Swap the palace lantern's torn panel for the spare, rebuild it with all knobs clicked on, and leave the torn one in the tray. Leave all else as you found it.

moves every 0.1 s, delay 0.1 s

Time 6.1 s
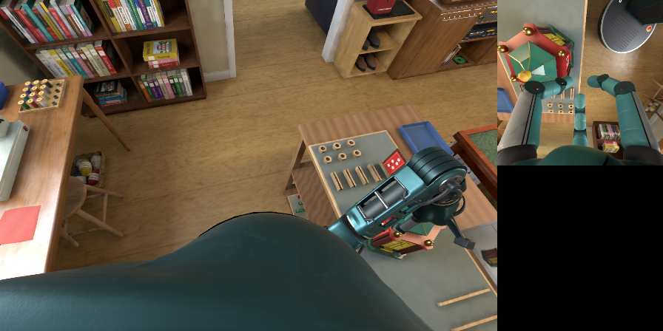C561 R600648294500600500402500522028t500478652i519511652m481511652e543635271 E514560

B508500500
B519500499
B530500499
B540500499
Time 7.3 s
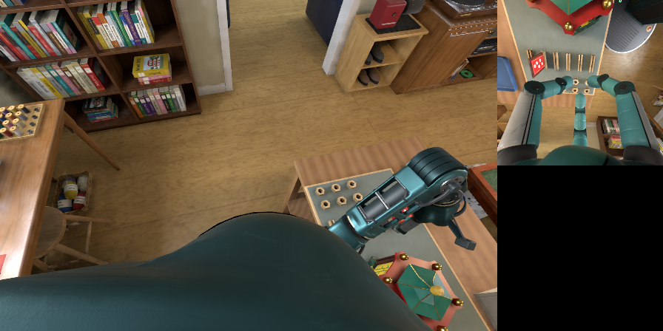C561 R600648294500600500402500522028t500478652i519511652m481511652e542635268 E514560

B547500500
B538500500
B527500500
B515500500
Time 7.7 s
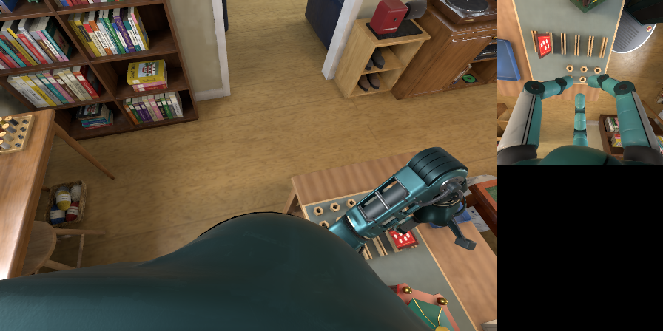C561 R600648293500600499402500522028t500478652i519511652m481511652e542635269 E514560

B505500498
B500500491
B499500480
B499500467
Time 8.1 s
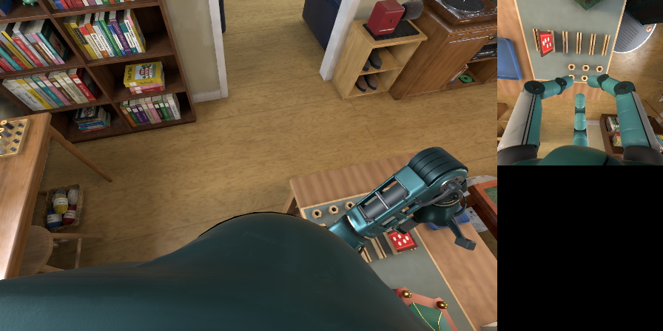C561 R600647294500600500402500522028t500478652i519511652m481511652e542635272 E514560

R501501501 B500500456
B500500447
R501500500500501500500 B500500439
B500500432
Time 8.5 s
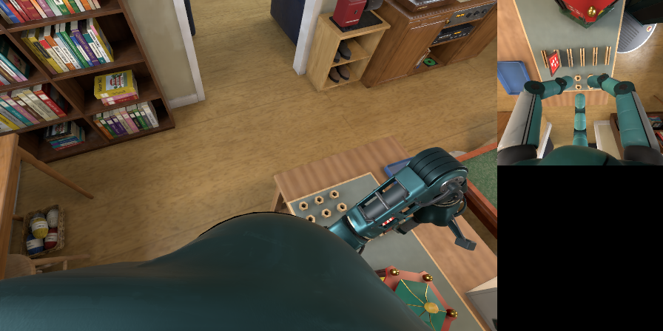C561 R600648294500600500402500522028t500478652i519511652m481511652e541635272 E514560

B500500427
R500500499 B500500424
B500500424
R500500500 B500500424
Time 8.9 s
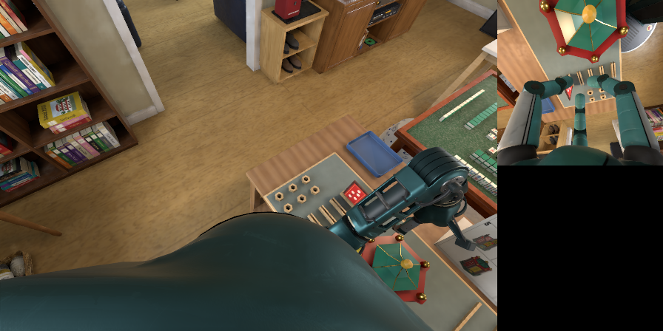C561 R600647294500600500403500523028t500478652i519511652m481511652e541635273 E514560

B500500427
B500500431
B500500438
B500500445
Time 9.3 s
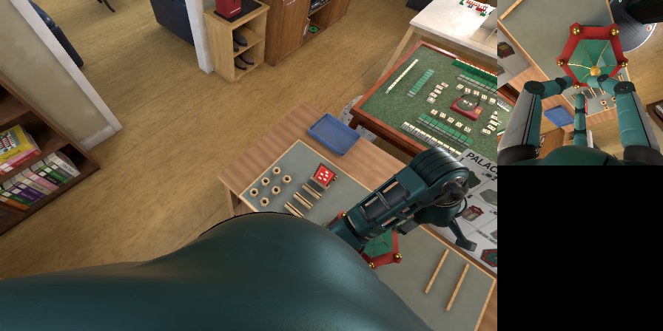C561 R600647294500600500403500522028t500478652i519511652m481511652e541635272 E514560

R499500501 B500500455
B500500466
B500500478
R499500501 B500500489
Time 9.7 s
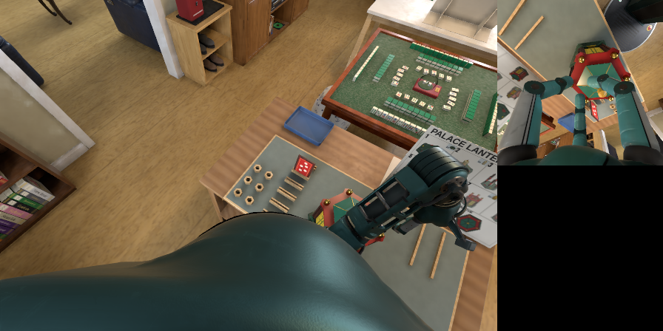C561 R600647294500600500403500522028t500478652i519511652m481511652e542635272 E514560

R499500501500499500500
hold
hold
hold
hold
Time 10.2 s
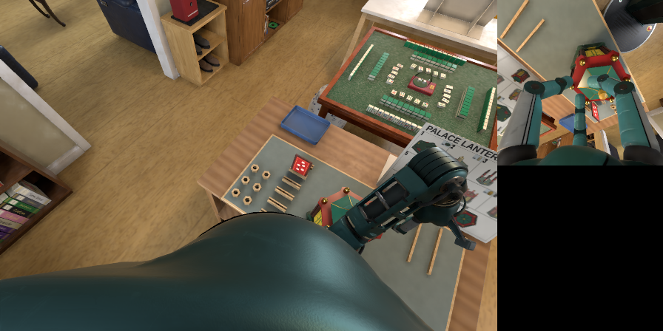C561 R600648294500600500402500522028t500478652i519511652m481511652e542635271 E514560

E489499
E464498
E430496
E399493
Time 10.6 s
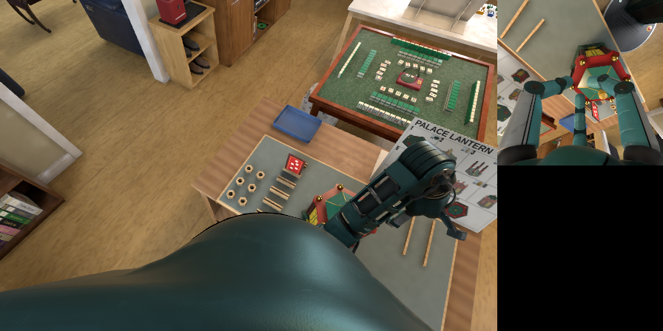C560 R595648302500600500401500514028t500478652i519511652m481511652e539635275 E509560

E377492
E371491
E379492
E403494
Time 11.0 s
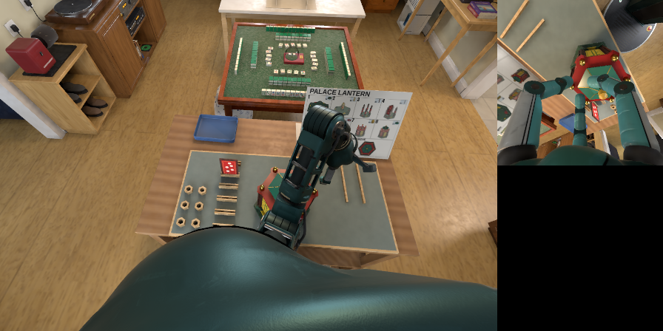C558 R549648339500600500407500463028t500478652i519511652m481511652e514636288 E479558

E438496
hold
hold
hold
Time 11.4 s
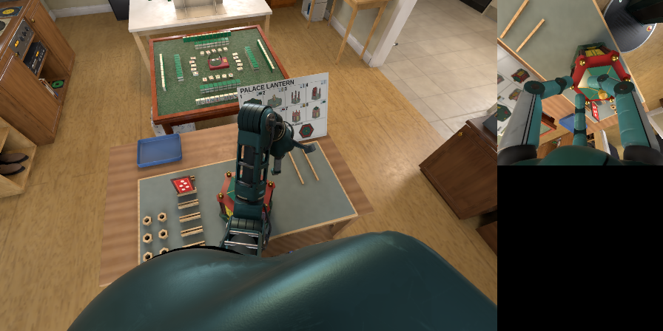C557 R518648347500600500421500439028t500478652i519511652m481511652e499636289 E464557

hold
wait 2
R502509501500505500500
R504519503500511500500
R506526505500519500500
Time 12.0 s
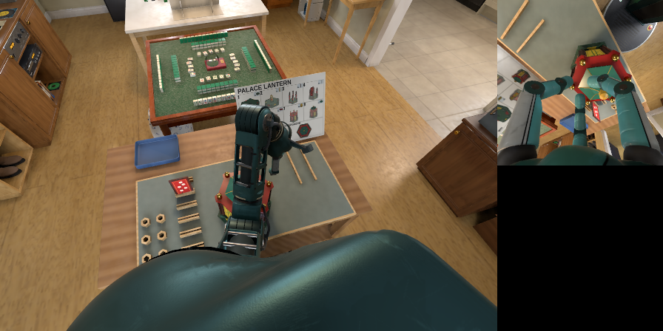C557 R518650348500600500419500441028t500478652i519511652m481511652e498636288 E463557

R508529507500523500500
R507527506500520500500
R505521504500514500500
R502511502500507499500
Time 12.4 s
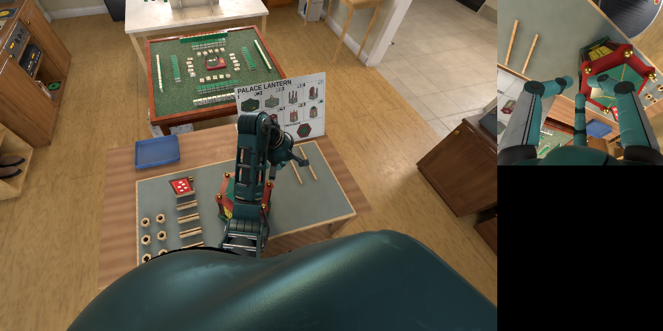C557 R521662350500600500406499467028t500478652i519511652m481511652e498637287 E463557

R501503500
hold
hold
hold
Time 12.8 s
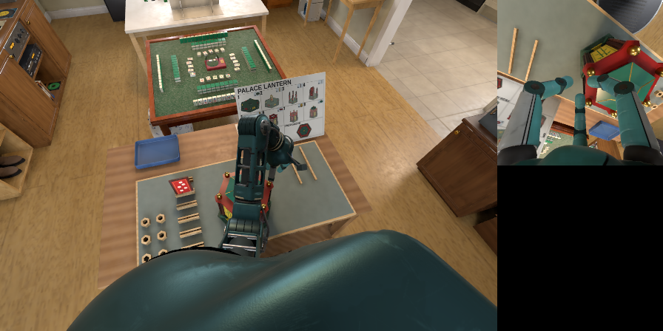C557 R522665351500600500404500473028t500478652i519511652m481511652e498637287 E463557

R506507497500501501500t500501500i499499500m501499500
R512513494500502501500t500506498i493496497m507496497
R513511488500503500500t500502500i499499500m501499500
R512504484499504499500t500503499i496498498m504498498
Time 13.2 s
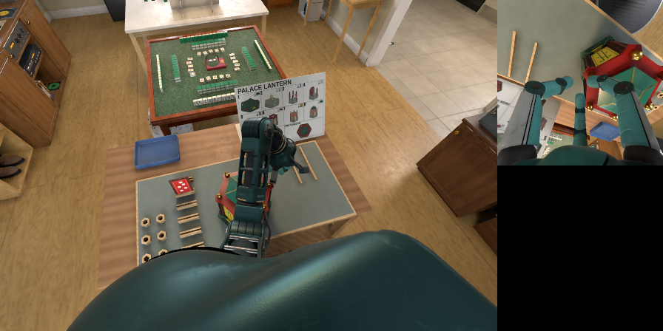C557 R524668349499600500403499474024t500480652i518510652m482510652e499638286 E463557

R503495484498502498500t500509496i488493494m512493494
R493490487498500498500t500499500i500500501m499500500
R485494495499499499500t500505498i494497498m506497498
R481501502500497501500t500495503i506504504m494504504
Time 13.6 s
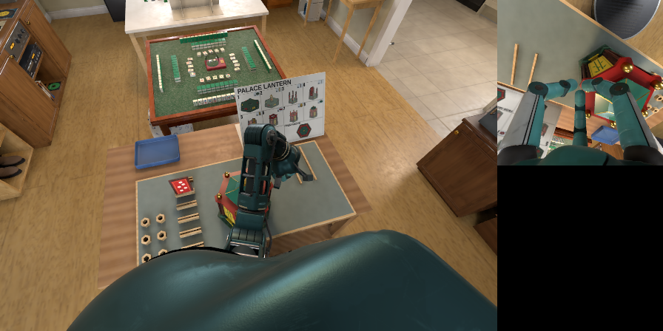C557 R525666343502600498403501477007t500486649i510505648m490506648e499640282 E463557

R483508507501497502500t500501500i498499499m502499500
R487513508502498502500t500496502i505503503m495503503
R494509505502499501500
R498503502
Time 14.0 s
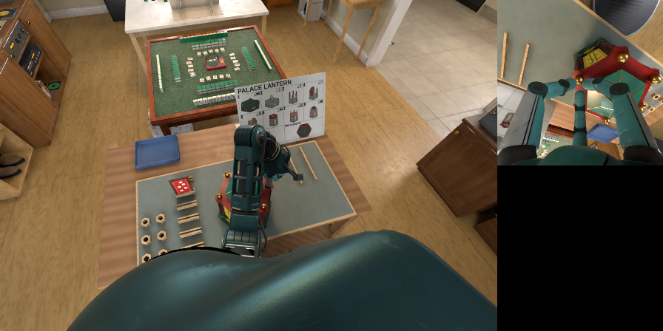C557 R519669345500600499403500474013t500484651i512507650m488507650e497640281 E463557

Rt500499501
hold
hold
R500507500
R499513500
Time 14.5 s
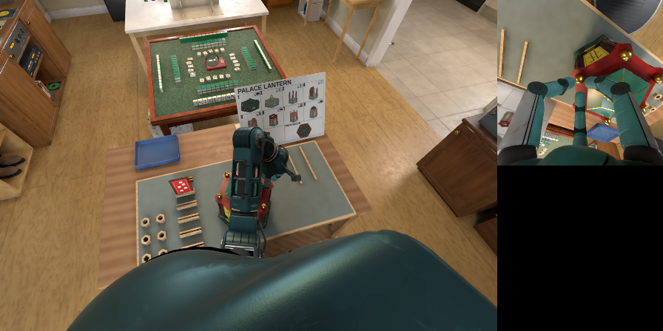C557 R518670346500600500404500473020t500481653i515509652m484509652e496640281 E463557

R499514500
R500511500
R500509500
R500507500
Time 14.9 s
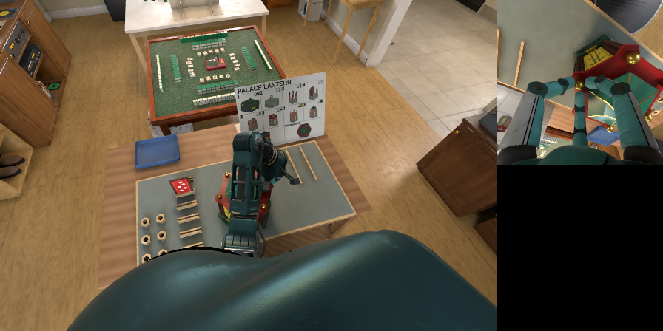C557 R518676346500600500404500473020t500481653i515509652m484509652e496641279 E463557

hold
hold
Ri498499500m502499500
Ri496498500m504498500
hold
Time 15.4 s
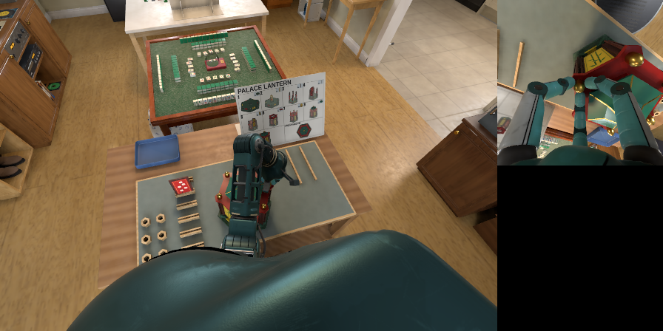C557 R518677346500600500404500474020t500481653i515509652m484509652e496642279 E463557

Ri501500500m504498500
Rm504498500
Rt500502500i499500500m501500500
Rt500510495i488493494m510494494
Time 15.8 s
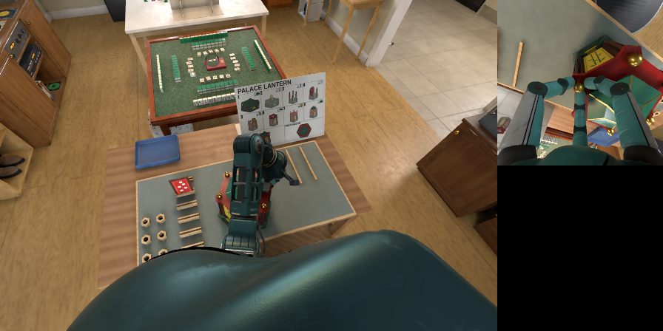C557 R518677346500600501404500473016t500481653i515508652m489506652e496642279 E463557

Rt500519490i477487486m519489486
R501502500t500524486i472484480m527485479
Rt500523487
Rm524486481
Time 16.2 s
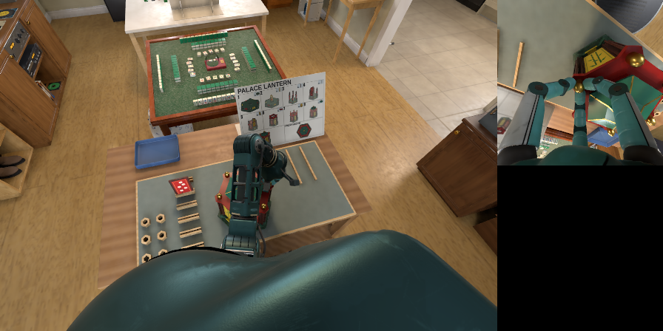C557 R518677346500600500404500473011t500483652i512507651m491505651e496642279 E463557

R499501500
Rm524486482
hold
hold
R500496500t500520489i477487484m521488485
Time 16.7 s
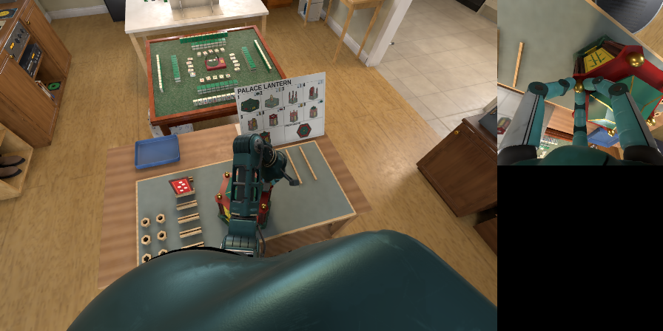C557 R518677346500600500404500473011t500483652i512507651m491505651e496642279 E463557

R500492500t500518491i479488487m518489487
Rt500516492i481489488m516490489
R500496500t500515493i482489489m514491491
Rt500510496i488493494m507495496
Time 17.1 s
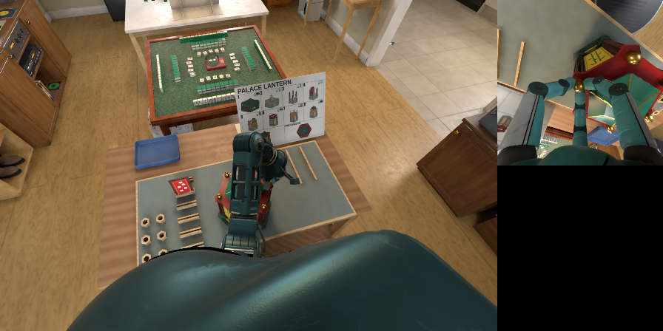C557 R518675346500600500404500473011t500483652i512507651m492505650e496641279 E463557

Ri489493494m507495496
Ri489493494m507495496
Ri489493494m507495496
Rt500510495i489493494m507495496
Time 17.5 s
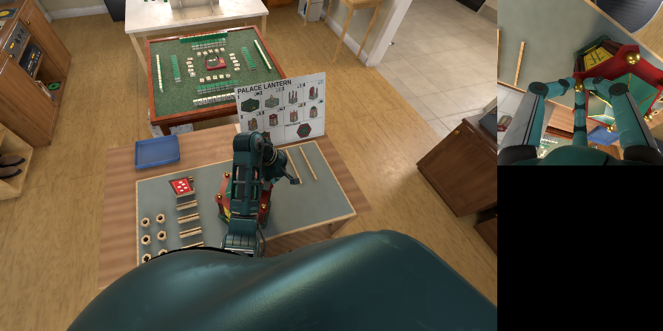C557 R518675346500600500404500473012t500483652i513507652m491505651e496641279 E463557

Ri489493494m507495496
R500498500i489493494m507495496
R501491500i489492494m507495496
R503483501500499500500
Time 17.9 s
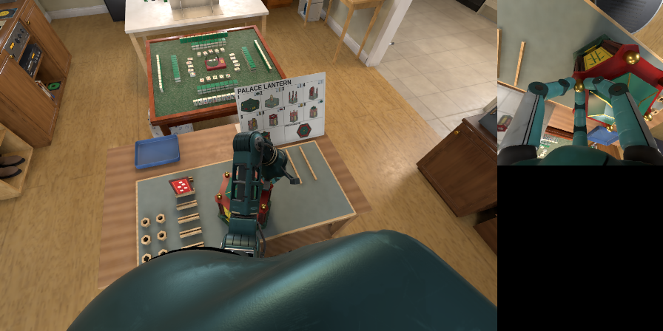C557 R518674346500600500404500473012t500483652i513507652m491505651e496641280 E463557

R512482504500498499500t500509496i489492494m506495496
R522487507500497499500i489492494m506495496
R531501510500495500500i489492494m506495496
R537515511500494500500i489492494m507495496
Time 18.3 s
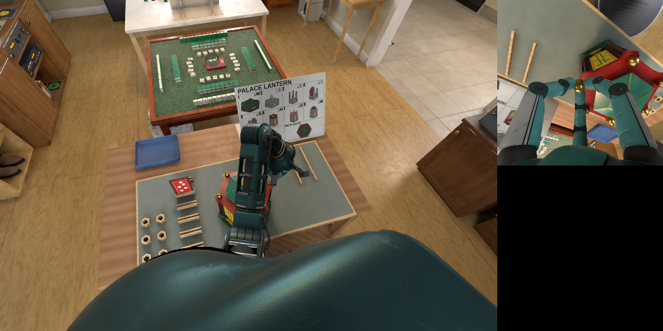C557 R525668348500600500405501470012t500483652i513507652m490506651e499639283 E463557

R537527510500493499500t500510496i488492493m507494496
R532536508500493499500t500511495i487491492m509493495
R527541505500493500500t500512494i485490491m510492494
R524544504500493500500t500513493i484489490m511492493
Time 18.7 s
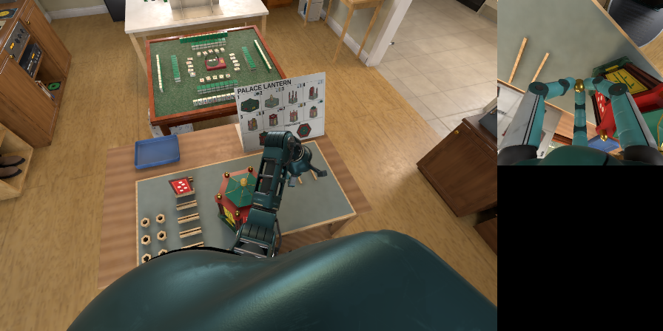C557 R540681352500600499408500460012t500483652i513507652m491505651e504638284 E463557

R522547503500494500500i485489490m511492493
R519548502500494500500i484489490m510492493
R516547502501493500500i484489490m510492493
R513547501502493500500t500510496i488492493m508494495
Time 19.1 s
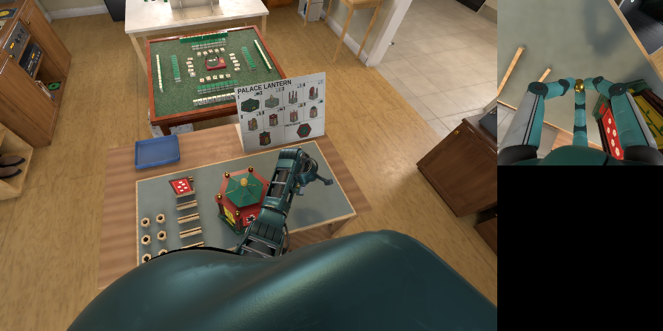C557 R549701353500600498413499451012t500483652i513507652m491505651e509637284 E463557

R507539500502495499500t500503499i496497498m503498499
R501530499502498499500t500499500i501500500m499500500
R499520500i501501500m499501500
R499513500t500499500i501501500m498501500
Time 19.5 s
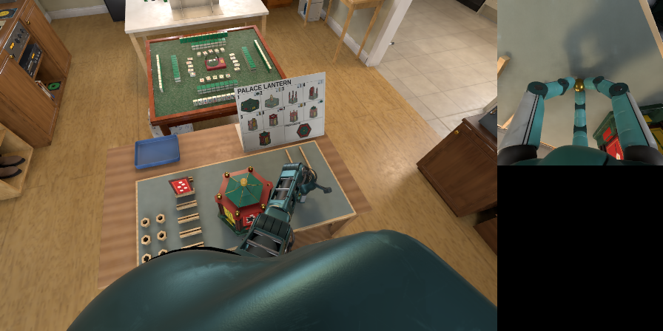C557 R551717353500600500416500446015t500481653i514508652m490506651e512635287 E463557

Rt500498500i502501500m498501500
Rt500496500i503502500m497502500
Rt500495500i504502500
Rt500495500
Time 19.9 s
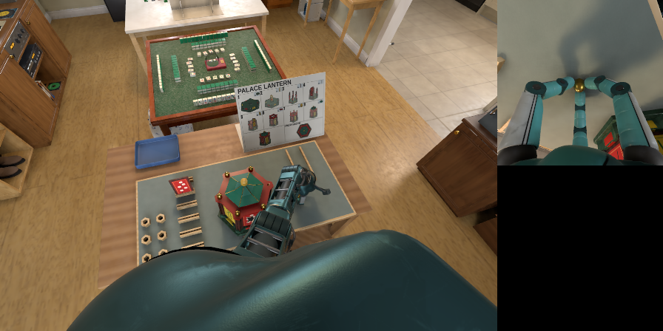C557 R551719354500600500416500446019t500480652i515509652m487507651e513634289 E463557

Rt500496500i504502500
R500501499
Rt500497501
Ri502501501
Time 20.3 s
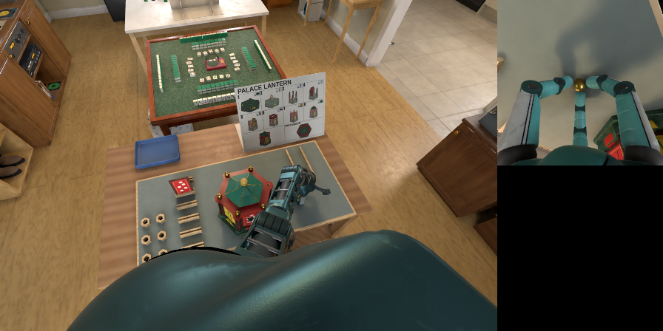C557 R551719354500600500416500446024t500476651i518511651m486508651e513634289 E463557

Ri502501501m495503501
Rt500502499i497498499m500500499
Rt500505498i493496497m504497497
Rt500507498i491495496m508496496
Rt500507498i492495496m508496496
R500495501t500501500i498499500m505497499
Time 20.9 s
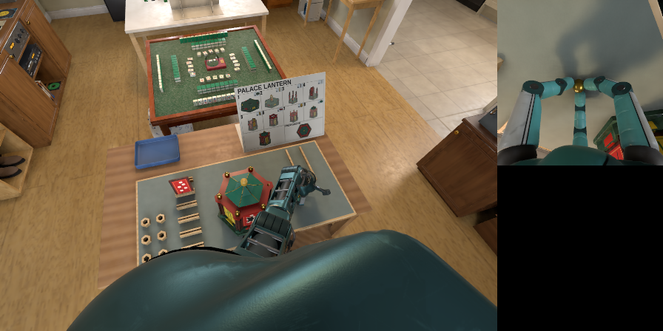C557 R551719353500600500416500446015t500480650i513507649m489506649e513634288 E463557

R500486500m503498500
R498477501499499500500t500505498i495497498m507496498
R494472503498497501500t500505498m505497498
R486465507497493501500t500506498i494496497m506497497
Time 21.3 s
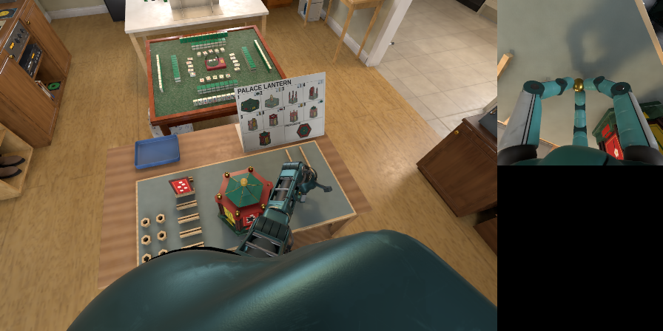C557 R551712354500600499416500446013t500480650i513507650m491505650e512636286 E463557

R476458511496488501500t500506498i493495496m505497497
R470452513496485501500t500508497i491494495m507496496
R466451513497483501500t500508496i491494494
R463451511498482502500t500510496i489493494m508495495
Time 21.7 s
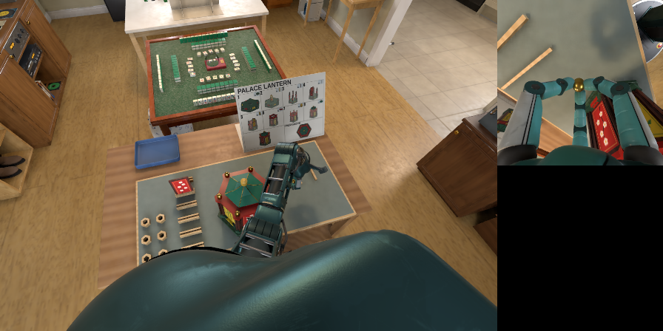C557 R540693358500600495428496431011t500481651i512507649m493504649e508636286 E463557

R462452509499482502500i490493495m508495496
R459454507500481501500i490493495
R455458505502480501500i490493494m507496496
R453470502503480501500t500508497i492493495m506496497
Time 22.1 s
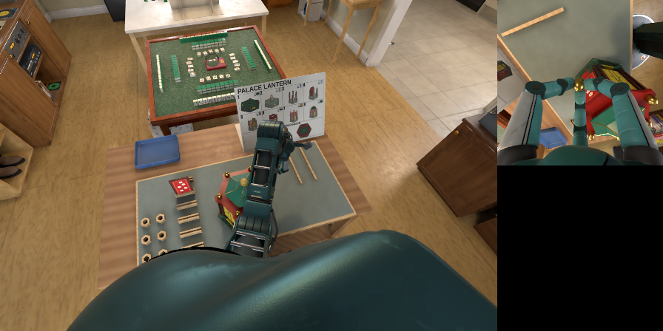C557 R523673362500600495450495414010t500481651i512507650m493504649e503636288 E463557

R453484499503482501500t500507497i494494496m505497497
R461498498503486501500t500506498i495494497m504498498
R473509498502490501500i496494497m503498498
R486511499501495501500t500504498i497495498m501499499
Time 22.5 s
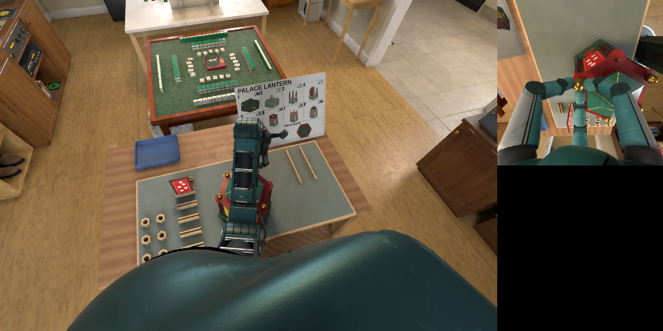C557 R505668361500600500473500404011t500481651i512507650m493504649e497638286 E463557

R495506499t500502499i500497499m498501501
Ri501497500m498501501
Ri500497499m498501501
Rt500504499i497496499m503498499
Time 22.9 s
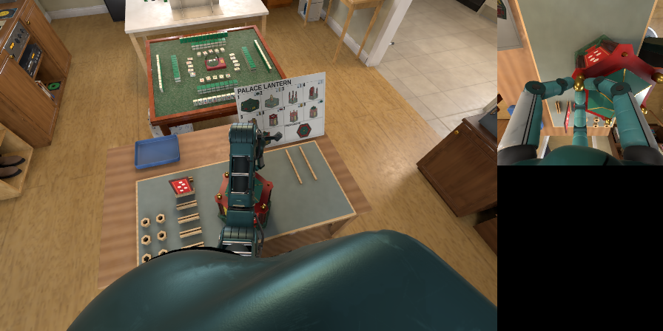C557 R502670361500600500475500403014t500481651i513508650m491505650e495639284 E463557

Ri497496499
Ri496496498
Ri497495498m501500500
Rt500502499i499497499m499501501
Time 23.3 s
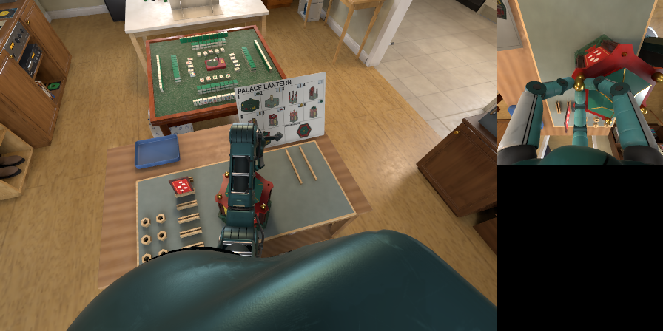C557 R502670361500600500475500403012t500481652i513508651m492505650e495639284 E463557

Ri500498500
Rt500501500i500499500m498501501
R500504500t501500500i501500500m499500500
R500512499
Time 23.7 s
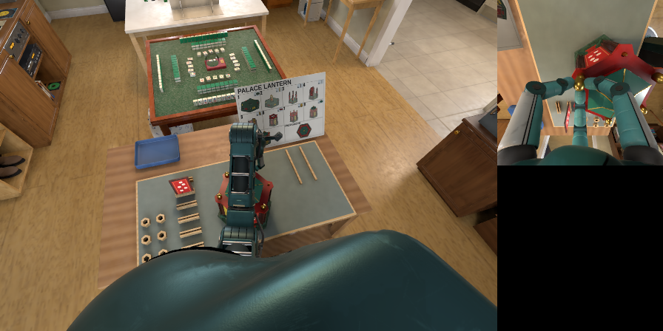C557 R502670361500600500475500403014t500481652i514508651m491505651e495639284 E463557

R500515498t500499500i501500500m499500500
R500512499t500501500i499499500
R500510500m501500500
R500509500t500503499i497498499m503498499
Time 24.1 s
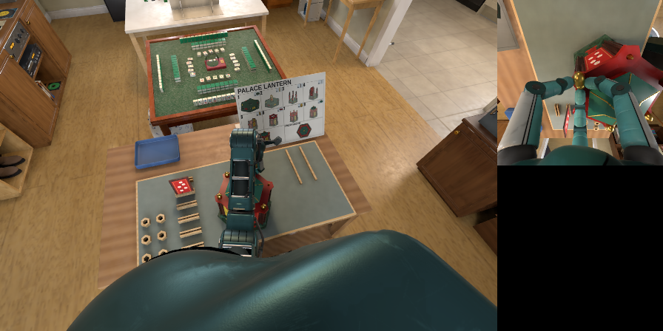C557 R502675361500600500475500403016t500480652i515509652m490506651e495640282 E463557

R500507500t500501501i501501501m494503501
R501503500m493504501
Rm492505501
Rt500503500m501500501
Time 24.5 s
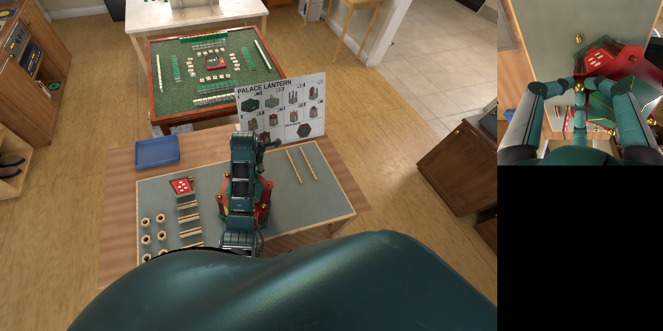C557 R502677361500600500475500403017t500481653i514508651m486508652e495640281 E463557

Rt500506500
Rt500504500
Rt500500499m504498500
Rt500504499i499500500m501499500
Rt500513494i488493494m512493493
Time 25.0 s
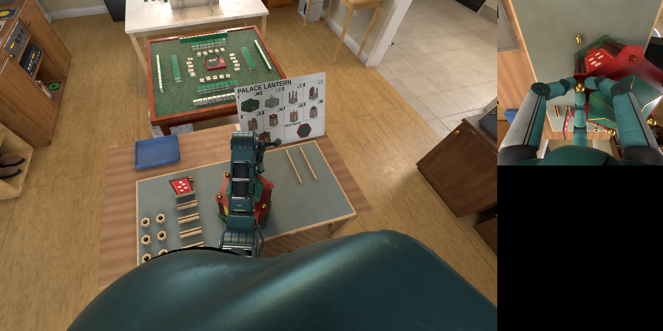C557 R502677361500600500475500403016t500483653i515509652m487507652e495640281 E463557

Rt500522489i478487486m522487485
Rt500526484i473484480m527484479
Rt500524486m525485481
R499501499t500524486
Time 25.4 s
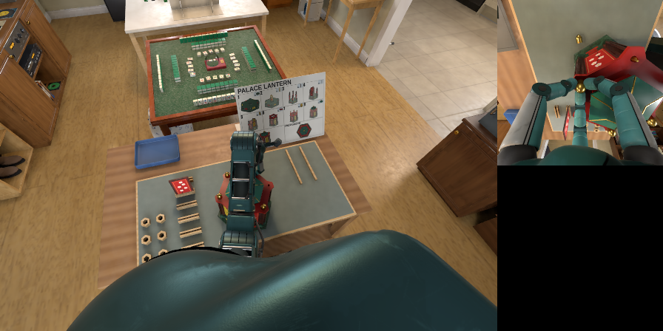C557 R502677361500600500475500403011t500486652i513508651m490506651e495640281 E463557

Ri474485482
R500501499
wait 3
R500496499t500522487i476486483m523487483
R500492499t500520489i478487486m521489486
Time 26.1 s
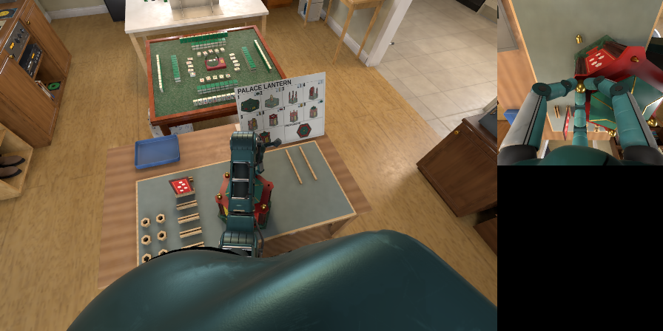C557 R502677361500600501475500403011t500486652i513508651m490506651e495641281 E463557

R500492500t500518491i480489488m518490488
Rt500516491i482489489m517491489
Rt500515492i483490490m516491490
Rm515492490
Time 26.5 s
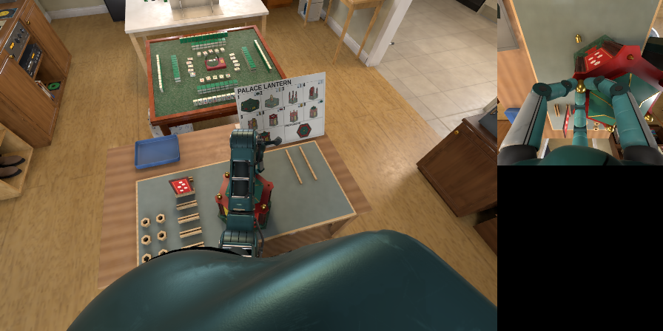C557 R502675360500600500475500403011t500487652i514508651m490506651e495640282 E463557

Rt500514493i484491491m515492491
Rm515493491
Rm515493492
Rm514493492
hold
Rt500513493i485491491m514493491
